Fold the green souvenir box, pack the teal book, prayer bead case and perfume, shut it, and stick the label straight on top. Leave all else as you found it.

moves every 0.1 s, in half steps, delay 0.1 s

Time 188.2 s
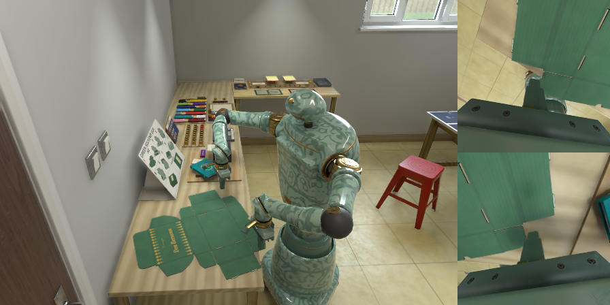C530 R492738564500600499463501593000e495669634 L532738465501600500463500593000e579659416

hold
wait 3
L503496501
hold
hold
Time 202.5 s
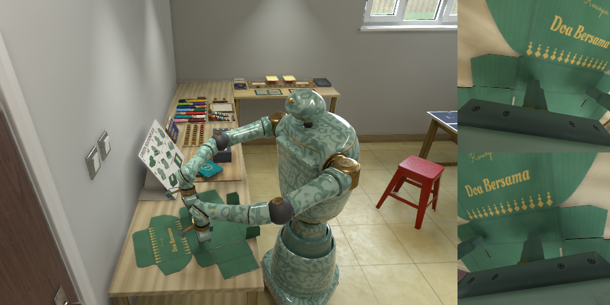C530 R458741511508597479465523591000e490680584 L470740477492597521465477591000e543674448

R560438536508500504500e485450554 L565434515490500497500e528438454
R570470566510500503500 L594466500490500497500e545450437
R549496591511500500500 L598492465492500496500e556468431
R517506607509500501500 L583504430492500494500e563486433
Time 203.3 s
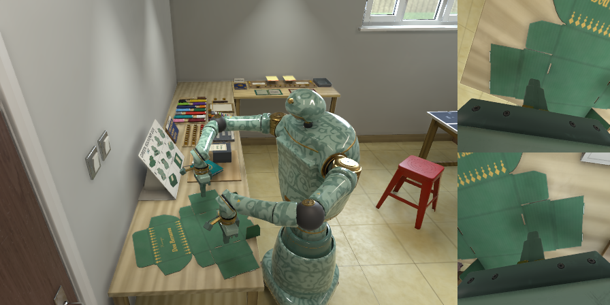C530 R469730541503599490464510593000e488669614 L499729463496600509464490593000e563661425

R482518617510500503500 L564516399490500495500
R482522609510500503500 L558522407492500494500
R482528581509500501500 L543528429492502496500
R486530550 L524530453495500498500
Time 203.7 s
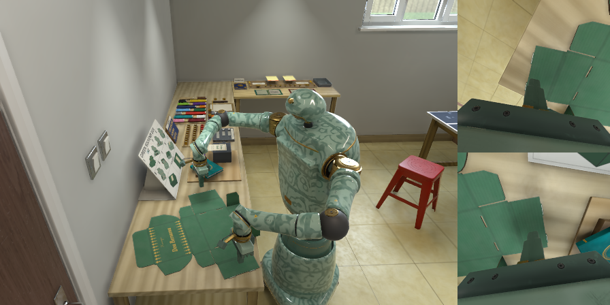C530 R466734565501600497464503593000e494670632 L512733442499600502464497593000e578662416

R492520524 L511520477497500497500
R499508509 L504508492497500499500
hold
hold
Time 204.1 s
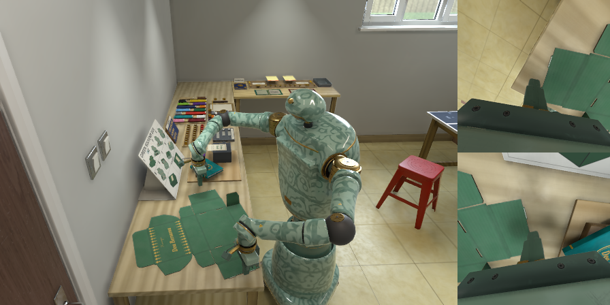C530 R464738572501600499464501593000e495672635 L515738436500600500464500593000e581664415

hold
hold
R500498500
L500498500
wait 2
L501498502
hold
R495500491 L489500504
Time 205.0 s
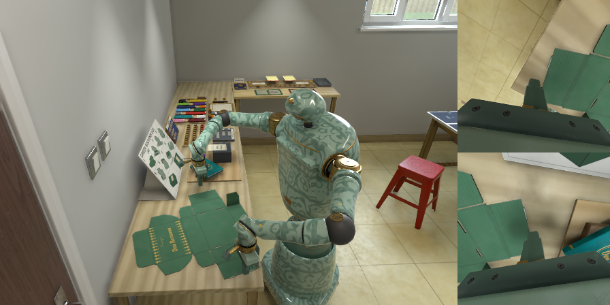C530 R464738572501600499464501593000e495672635 L515738436500600500464500593000e581664415

R482500474 L468502511
R466502453 L442504521
R452502437501500502500 L418504527
R446504426 L407506531
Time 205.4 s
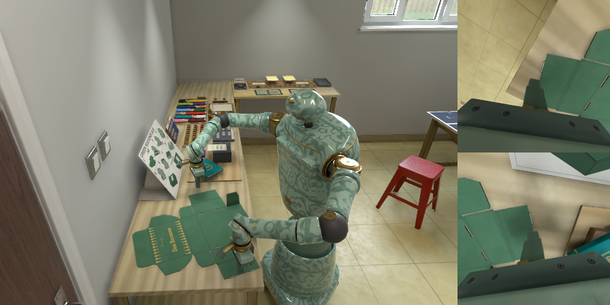C530 R460738567501600499464501593000e493672629 L508738438500600500464500593000e574665418

R444502422 L406506534
R452512426 L412514534
R461526433 L423530534501500502500
R474536452 L447538525
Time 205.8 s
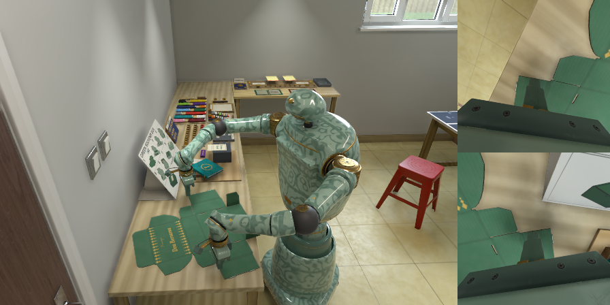C530 R448740551501600500464501593000e488675609 L488740445500600499464501593000e557668430

R487534477 L477534513
R499526496 L497526503
R501520502 L502520499
R501514502 L500514500500500500500
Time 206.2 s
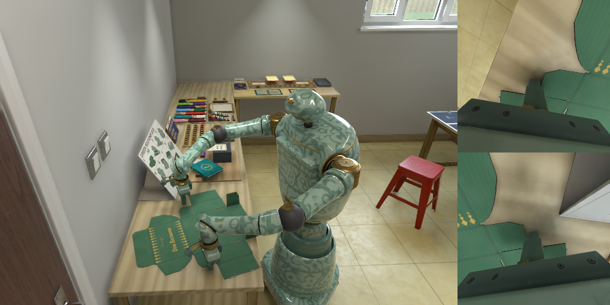C530 R445747545501600500464501593000e488679600 L481747448500600500464500593000e550674438

L500512500
R499502498
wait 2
R502502493 L497506503
R507500489 L494500508e494492506
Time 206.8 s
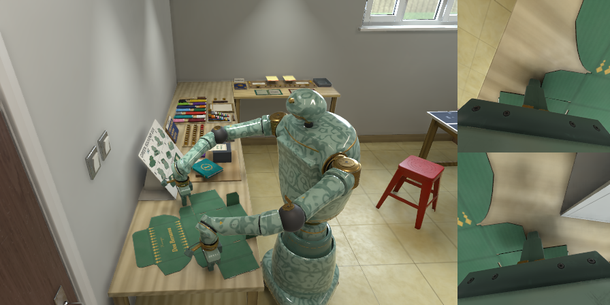C530 R445749545500600499464501593000e488680600 L481747448500600500464500593000e550674438

R507500485 L492498513
R507500485 L493498515
R506500487 L498498511
R506496487 L498494511
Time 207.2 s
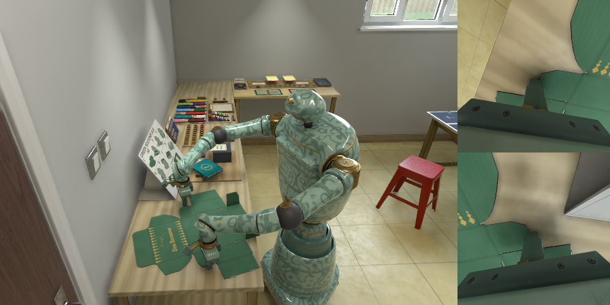C530 R446749543500600500464500593000e488680599 L480747449500600499464501593000e549673439

R508484487 L496482512
R507470485497500499500 L497470514
R508460482 L495460521
R510460480 L493460522
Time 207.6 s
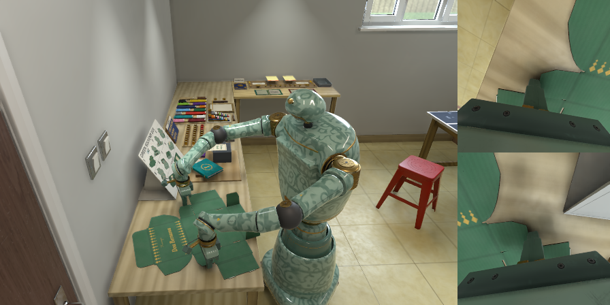C530 R446746543500600501464499593000e488678599 L480744450501600498464502593000e549672439

R511466477 L493468522
R508480482 L496478518
R499500504 L504500494
R490522527 L511522473
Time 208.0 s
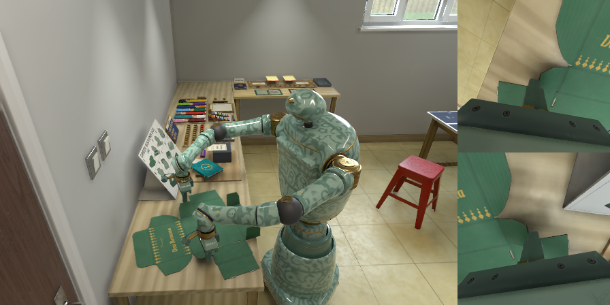C530 R447739540500600501464499593000e487675598 L479737452500600499464502593000e548668440

R489536529 L513538470
R495538517 L507540485
R501526508 L504526494
R501510502
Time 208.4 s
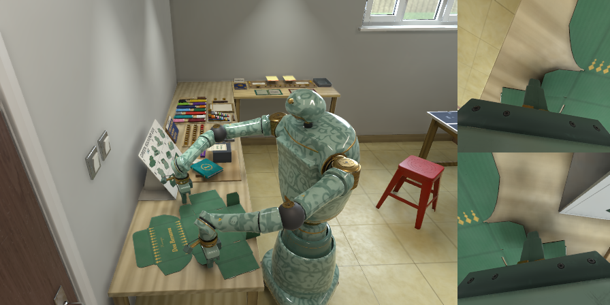C530 R445745545500600500464500593000e488678601 L481744448500600500464500593000e550672437

hold
hold
R507502489 L496502512
R509502478 L491502522
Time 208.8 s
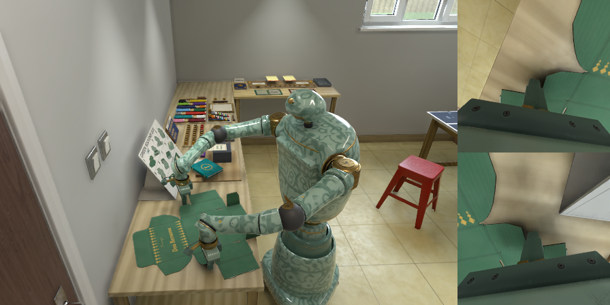C530 R445747545500600500464500593000e488679601 L481745447500600500464500593000e550673437

R508492480 L493490522
R507476485 L497476516
R508466482 L494468519
R512464479 L493466522
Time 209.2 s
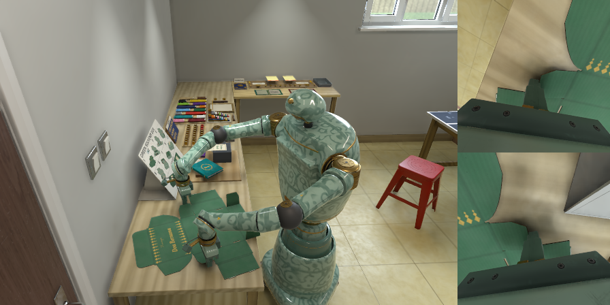C530 R446745542500600501465499594000e488678599 L480743450500600499464501593000e549672439

R511464473 L491466529
R514466469 L489466534
R515468465 L486468537e488474519
R516474460 L484472540e485478522
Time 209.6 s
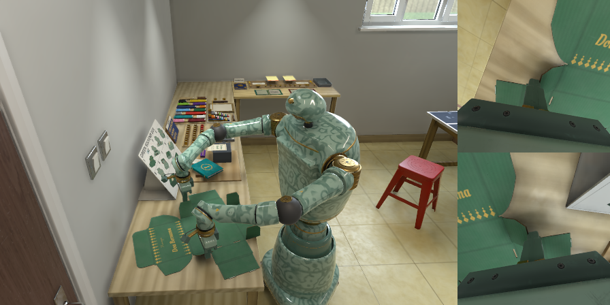C530 R448737538500600500465500594000e487674597 L478735455500600499464501593000e547668440

R517480458 L484480544
R518486455 L485486546503500501500
R520494455493500498500 L485494546508500504500
R520504455486500497500 L485502546513500506500
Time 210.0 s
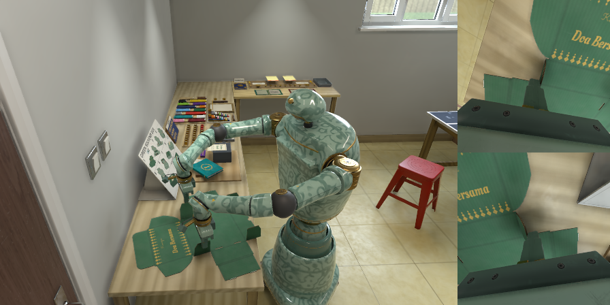C530 R451733529501600500464500593000e487672590 L475731463500600500464500593000e544665446

R518516455481500494500 L485514546517500507500
R517522458478500493500 L485522541520500508500
R515530465478500491500 L489530534522500509500
R513532472480500492500 L491532529522500507500
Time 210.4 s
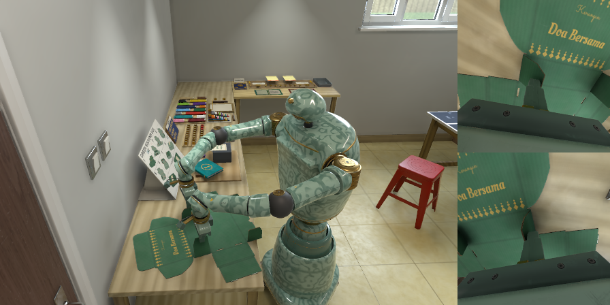C530 R455736520504599488465513593000e488676588 L471734473496599511465488593000e543668448

R512534479485500495500 L494534524515500505500
R507534485 L496532518508500504500
R503530490497500499500 L498528511
R502524495 L499524504
